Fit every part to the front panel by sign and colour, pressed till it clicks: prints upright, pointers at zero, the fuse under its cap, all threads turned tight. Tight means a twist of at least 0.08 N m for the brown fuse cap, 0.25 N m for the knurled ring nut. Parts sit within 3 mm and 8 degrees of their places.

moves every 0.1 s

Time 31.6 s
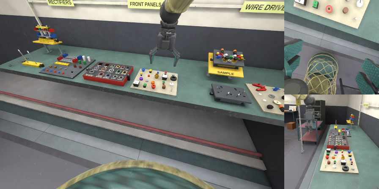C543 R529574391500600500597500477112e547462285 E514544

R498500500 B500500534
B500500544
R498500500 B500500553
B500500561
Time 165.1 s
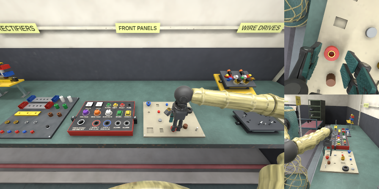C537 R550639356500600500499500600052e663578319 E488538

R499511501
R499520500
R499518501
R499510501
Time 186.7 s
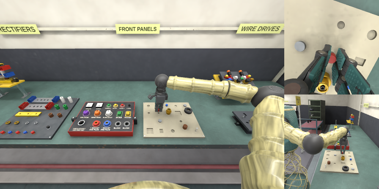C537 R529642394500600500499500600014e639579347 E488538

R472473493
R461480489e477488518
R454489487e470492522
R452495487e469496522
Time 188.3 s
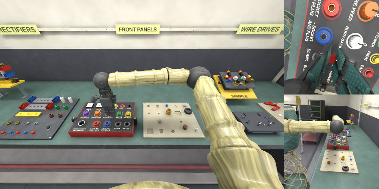C537 R448629370501600500499500600014e570571378 E488538

R452501487e454497504
R453501488e455496502
R459509488e459499500
R468516491e469504500
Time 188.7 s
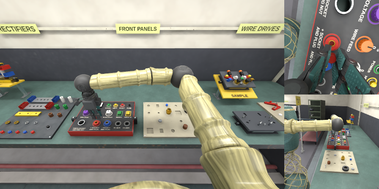C537 R429630364501600500499500600014e550570379 E488538

R482518496e483506500
R493517500e495505500
R499512500
R500504501
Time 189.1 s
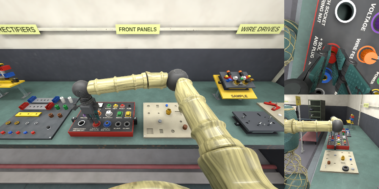C537 R426636363500600500499500600014e545575379 E488538

hold
hold
R500504501
R500506501
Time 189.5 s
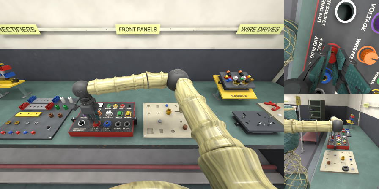C537 R426637363500600500499500600014e545575379 E488538

R500509501
R500511501
R500508501
hold
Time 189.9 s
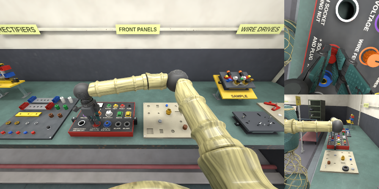C537 R426640363500600500499500600014e545576379 E488538

hold
R499506501
R499510501e500503500
R499515501e499508500
R499518501
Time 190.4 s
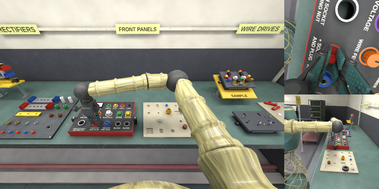C537 R426640363500600501499499600014e545577379 E488538

R499518501
hold
hold
R499511501
R499504501
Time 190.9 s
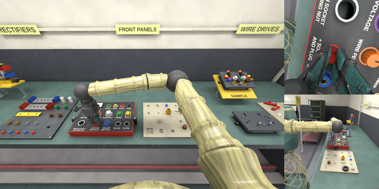C537 R426639363500600501499499600014e545576379 E488538

R499502501
R499500500
hold
hold
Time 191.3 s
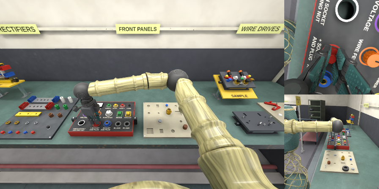C537 R426639363500600500499500600014e545575379 E488538

R499500501499500500513
hold
hold
hold
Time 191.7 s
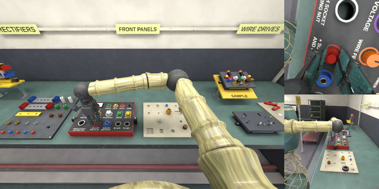C537 R426639363500600500499500600027e545576379 E488538

hold
hold
R501494501e503495500
R504487502e506491500
R515484507e516487500
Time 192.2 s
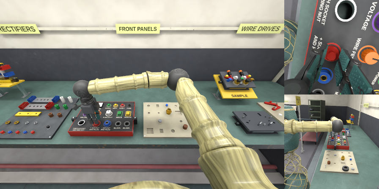C537 R427635363500600500499500600027e546574379 E488538

R528486513e529488500
R540493518e540492499
R546500520500500500508e549498498
R548504521e550500496
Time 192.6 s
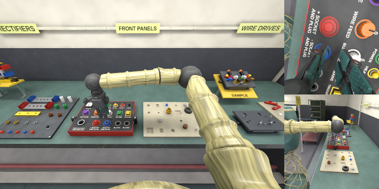C537 R443631370500600500500500600028e563572379 E488538

R547505521e549499494
R547506520e547500492
R548505521e547500490
R548505521e546499488
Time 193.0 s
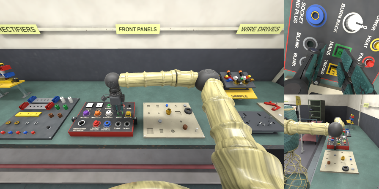C537 R464633379500600500499500600035e584574376 E488538

R547505521e546497486
R547505520e546499484
R547505520e544499483
R548505521e541499482
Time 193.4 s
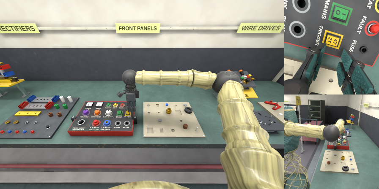C537 R486633388499600500499500600035e604573369 E488538

R547505522e540500481
R547506521e540500479
R548505521e538498478
R548505520e537500477
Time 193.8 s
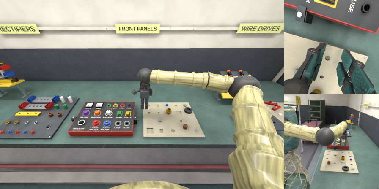C537 R507635397500600500499500600035e621575361 E488538

R547504521e535501477
R547506520e532500477
R547506521e530498477
R547506521e530501476
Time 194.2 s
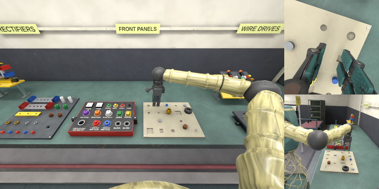C537 R528637406500600500499500600035e634576352 E488538

R546506520e527500477
R541509518e524501479
R534511515e518501483
R522512510e514502487
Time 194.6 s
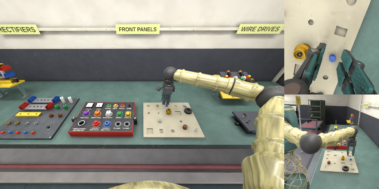C537 R547641413500600500500500600035e643577344 E488538

R510512506
R503508503
hold
hold
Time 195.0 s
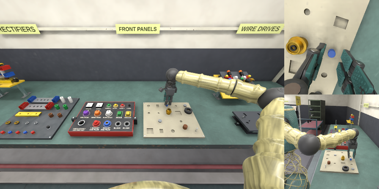C537 R550644415500600500499500600035e644578343 E488538

hold
R499513501
R499523501
R500520501
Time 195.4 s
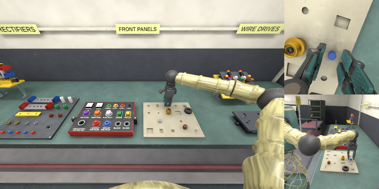C537 R550648415500600500499500600035e644580343 E488538

R500511502
hold
hold
R499501501500500500465
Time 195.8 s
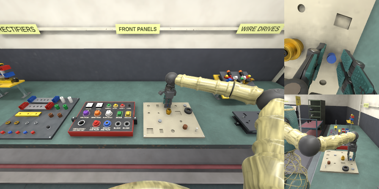C537 R550651415500600500499500600035e643580343 E488538

hold
hold
hold
hold
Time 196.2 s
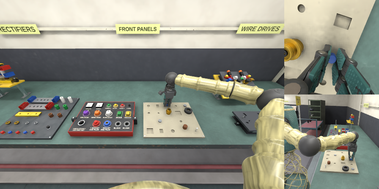C537 R550651415500600500499500600014e643580343 E488538

hold
R499494500
R498486500e505495495
R490478496e502494498
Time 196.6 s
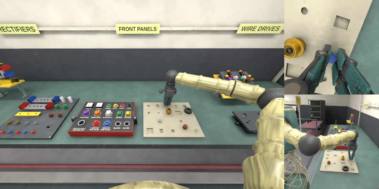C537 R549646414500600500500500600014e644579343 E488538

R480475491e498492502
R467478486e490490509
R457486481e484491514
R453492479e481495516
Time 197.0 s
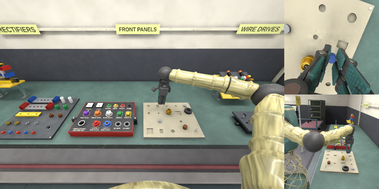C537 R534638407500600500499500600014e639577348 E488538

R452495479e479496517
R452496478e476495518
R452496478e475495518
R452497478e473494518
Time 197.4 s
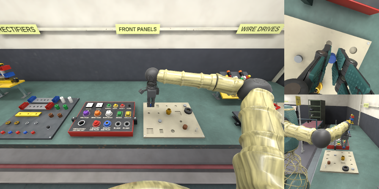C537 R513635397500600500500500600014e627576357 E488538

R452497479e472495518
R452497478e469495518
R452495479e466492518
R452496478e463495518
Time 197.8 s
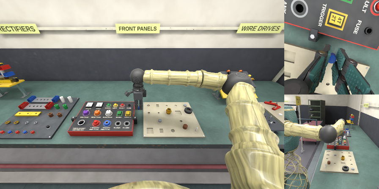C537 R492632387500600500500500600014e612573366 E488538

R452496478e461494517
R452498478e460495516
R453497479e460493514
R453496479e457493513
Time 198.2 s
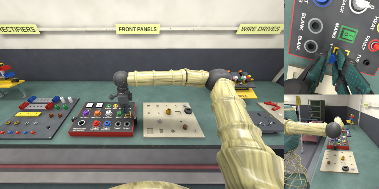C537 R471630376500600500500500600014e593571373 E488538

R452497478e456495512
R452497478e454494510
R454501479e456496508
R460507482e461500506
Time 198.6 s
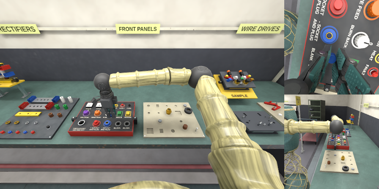C537 R451629366500600500499500600014e572571378 E488538

R468514486e469503504
R481518492e482505502
R492516498e492504500
R499510501e501502500
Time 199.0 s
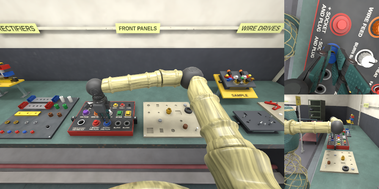C537 R443634363500600500500500600014e562571379 E488538

hold
hold
hold
hold
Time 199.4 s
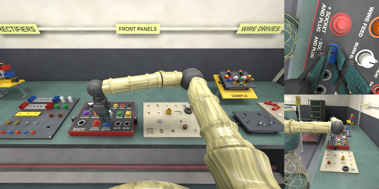C537 R444635363500600500499500600014e563574379 E488538

hold
R500503501
R500506501
R500510502
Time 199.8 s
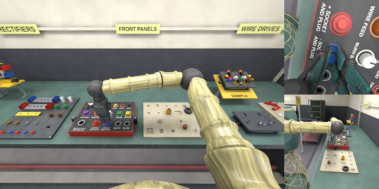C537 R444637363500600500499500600014e563574379 E488538

R500511501
R500508501
hold
hold
R499506501
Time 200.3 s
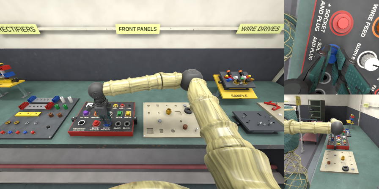C537 R444639363500600500499500600014e563575379 E488538

R499510501e499503500
R499514501e499505500
R500518501e499507501
R500518501
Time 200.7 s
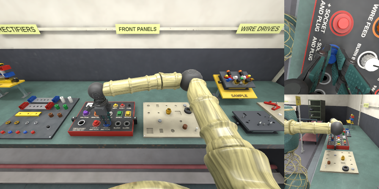C537 R443639364500600500500500600014e562576380 E488538

hold
R500518501499500499500
hold
R500517501
R500511501
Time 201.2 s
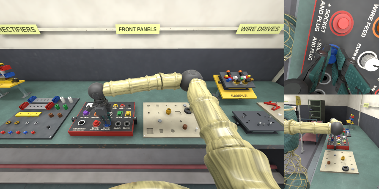C537 R444639364500600500500500600014e563576379 E488538

R500504501
R500502501
R500500501
hold
hold
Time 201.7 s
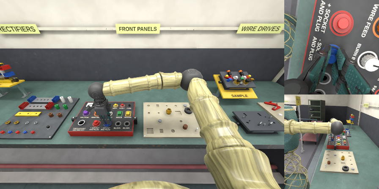C537 R444639363500600500500500600014e563575379 E488538

R500500501500500500513
Re501501500
hold
hold
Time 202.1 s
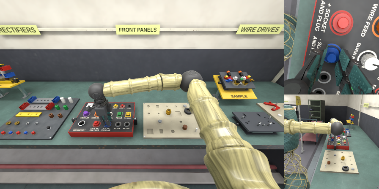C537 R444640363500600500500500600027e563577379 E488538

hold
hold
R501494502
R505488503
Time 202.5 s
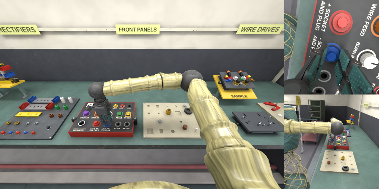C537 R445638363500600500500500600027e563576379 E488538

R517487507500503500500e520491498
R531491512500507500500e533493496
R543497516499510500500e544494493
R548502518499512499514e550497490
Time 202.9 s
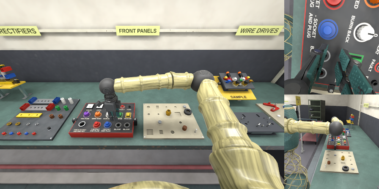C537 R459635369500600500511500599027e577575377 E488538

R550505519500513499500e550501488
R550504519500514500500e552499485
R550504519500513500500e550497483
R551507518499513499500e549499481
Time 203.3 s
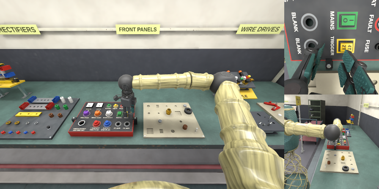C537 R482635377500600500531500595041e599575371 E488538

R550504520500513499500e549497479
R550505519500513499500e548499477
R550505519500513500500e546500475
R550505519500513500500e543499474
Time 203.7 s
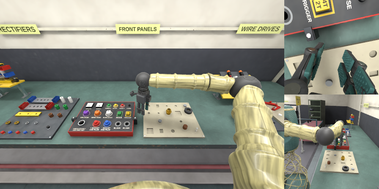C537 R504636385499600500550500587041e619574362 E488538

R550505519500513499500e542500473
R550505519500513499500e540501472
R550506518499513499500e537501471
R550505519500513500500e536499470
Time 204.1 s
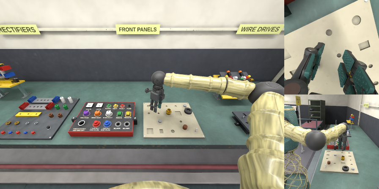C537 R527637393500600499566501575041e636575350 E488538

R550505519500513500500e532500471
R549503519500513499500e531499471
R549506518500513499500e527500472
R550506519500513499500e526500472
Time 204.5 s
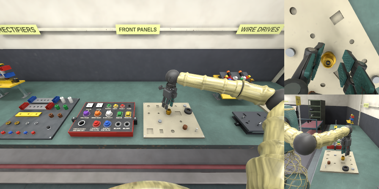C537 R549640401500600500580500560041e648576339 E488538

R551505519500513500500e524499472
R550504519500513500500e523501473
R549504519500513499500
R548506519500513499500
